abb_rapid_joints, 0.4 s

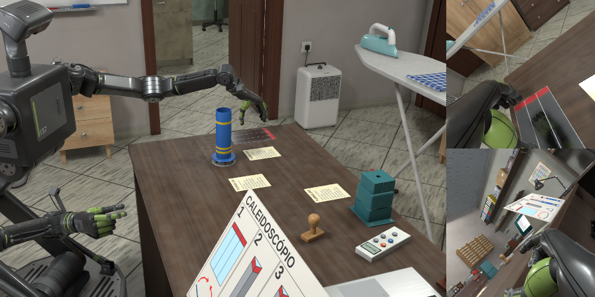R joints 20 52 -82 119 100 84 12, 405 -171 31, 83 55 11, 50 -82 28, 43, tips 15 7 125, 15 86 126, 6 43 74, -10 40 66, -21 39 60. L joints 65 43 -35 55 32 -73 32, 648 506 65, 2 1 -100, -82 -57 -3, 76, tips 15 -1 125, 21 -92 126, 4 -92 125, -12 -93 122, -28 -94 107. Torso joints 287. Base. Camera 990 -1218 796, -23 87 -44, 97 26 0
T_ROB_R: MoveAbsJ [19.6,51.7,-81.6,118.9,99.7,83.8,11.8], vmax, fine, tool0;
T_ROB_R: g_MoveTo 42.7;
T_ROB_R: Set_thumb [15.3,7.2,124.6];
T_ROB_R: Set_index [15.4,86.3,125.8];
T_ROB_R: Set_middle [6.0,43.5,74.3];
T_ROB_R: Set_ring [-9.7,40.5,66.0];
T_ROB_R: Set_little [-21.2,39.1,59.7];
T_ROB_L: MoveAbsJ [64.8,42.6,-35.2,54.6,32.1,-73.5,31.9], vmax, fine, tool0;
T_ROB_L: g_MoveTo 76.1;
T_ROB_L: Set_thumb [15.0,-1.2,124.6];
T_ROB_L: Set_index [21.0,-92.5,125.6];
T_ROB_L: Set_middle [4.1,-92.0,125.3];
T_ROB_L: Set_ring [-12.4,-92.9,121.6];
T_ROB_L: Set_little [-27.5,-94.1,107.4];
Set_torso [286.6];
Set_base [0.0,0.0,0.0];

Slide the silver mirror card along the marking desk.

T_ROB_R: MoveAbsJ [15.9,52.5,-81.7,122.5,112.8,81.3,14.9], vmax, fine, tool0;
T_ROB_R: g_MoveTo 43.0;
T_ROB_R: Set_thumb [15.3,6.9,124.6];
T_ROB_R: Set_index [15.4,86.4,125.8];
T_ROB_R: Set_middle [6.0,43.5,73.7];
T_ROB_R: Set_little [-21.0,39.1,59.8];
T_ROB_L: MoveAbsJ [65.5,41.0,-35.7,51.2,30.9,-71.8,32.2], vmax, fine, tool0;
T_ROB_L: g_MoveTo 75.6;
T_ROB_L: Set_thumb [15.3,-1.7,124.5];
T_ROB_L: Set_index [20.9,-92.3,125.2];
T_ROB_L: Set_middle [4.1,-91.9,125.3];
T_ROB_L: Set_ring [-12.5,-92.8,121.6];
T_ROB_L: Set_little [-27.4,-94.0,108.0];
Set_base [0.1,-0.2,0.0];
